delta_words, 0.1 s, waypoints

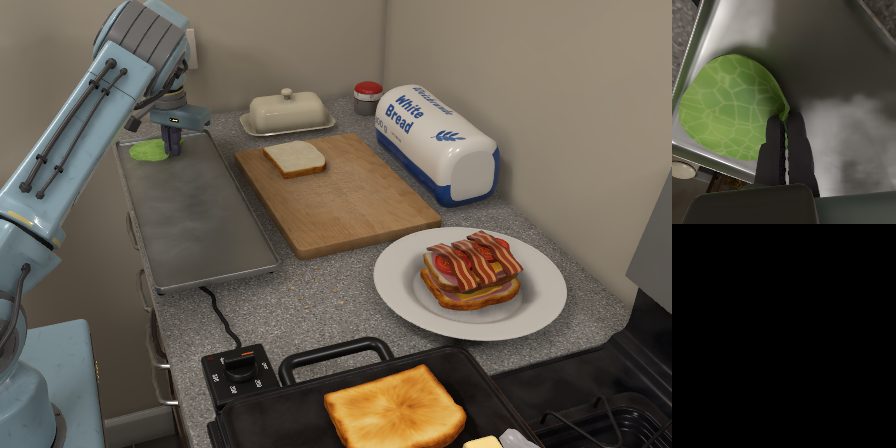R -299 594 1229, -2 100 2, 94 2 -34, 3. Base. Camera 626, 1 52 85, 100 -1 0

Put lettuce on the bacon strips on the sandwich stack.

R down 3 tipaway 0 open 2 B500499500
